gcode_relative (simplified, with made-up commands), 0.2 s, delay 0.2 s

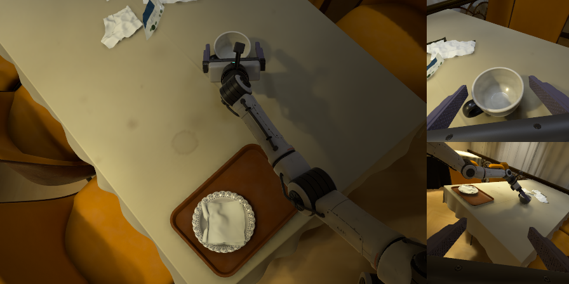R 425 -25 237, 6 93 -35, 100 -3 9, 128. L 697 631 71, 83 10 -55, 12 -99 0, 128. Camera -75 566 1235, 38 7 -92, 10 -99 -4

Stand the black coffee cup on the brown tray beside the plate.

T2 G91 G1 X0.7 Y0.2 Z-0.7 A0.0 B0.0 C0.0 S88.0
